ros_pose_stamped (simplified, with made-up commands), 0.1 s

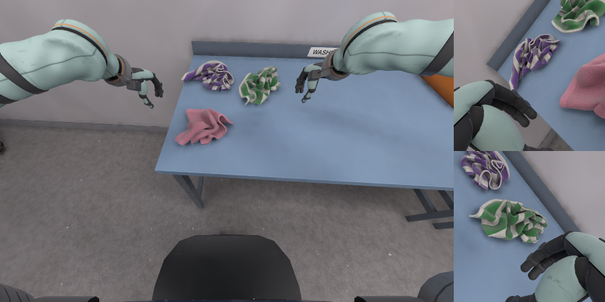R 578 -231 967, 0 0 -100, 100 9 0, 31, tips 12 17 105, 17 61 106, 3 61 105. L 561 221 962, 0 0 -100, -97 26 -1, 37, tips 13 -14 104, 18 -64 105, 3 -64 105. Base. Head 0 46. Camera 183 2 1274, 52 0 -85, 0 -100 0
right_pose: {position: {x: 0.5778, y: -0.2307, z: 0.9674}, orientation: {x: -0.675, y: -0.737, z: 0.001, w: 0.000}}
right_gripper: {position: 0.0314}
right_thumb: {thumb_x: 0.0124, thumb_y: 0.0175, thumb_z: 0.1046}
right_index: {index_x: 0.0175, index_y: 0.0615, index_z: 0.1056}
right_middle: {middle_x: 0.0035, middle_y: 0.0615, middle_z: 0.1054}
left_pose: {position: {x: 0.5608, y: 0.2212, z: 0.9618}, orientation: {x: -0.609, y: 0.793, z: -0.003, w: 0.000}}
left_gripper: {position: 0.0375}
left_thumb: {thumb_x: 0.0130, thumb_y: -0.0142, thumb_z: 0.1042}
left_index: {index_x: 0.0175, index_y: -0.0643, index_z: 0.1048}
left_middle: {middle_x: 0.0035, middle_y: -0.0643, middle_z: 0.1050}
base: {forward: 0.0000, left: 0.0000, turn_left: 0.000}
head: {pan: -0.001, tilt: 0.801}

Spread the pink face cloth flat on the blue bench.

right_pose: {position: {x: 0.5782, y: -0.2316, z: 0.9669}, orientation: {x: -0.675, y: -0.737, z: 0.000, w: 0.001}}
right_thumb: {thumb_x: 0.0124, thumb_y: 0.0173, thumb_z: 0.1046}
right_index: {index_x: 0.0174, index_y: 0.0617, index_z: 0.1056}
right_middle: {middle_x: 0.0035, middle_y: 0.0613, middle_z: 0.1055}
left_pose: {position: {x: 0.5611, y: 0.2204, z: 0.9619}, orientation: {x: -0.609, y: 0.793, z: -0.002, w: 0.001}}
left_thumb: {thumb_x: 0.0129, thumb_y: -0.0142, thumb_z: 0.1041}
left_index: {index_x: 0.0176, index_y: -0.0642, index_z: 0.1048}
left_middle: {middle_x: 0.0034, middle_y: -0.0645, middle_z: 0.1049}
base: {forward: 0.0108, left: 0.0346, turn_left: -0.020}
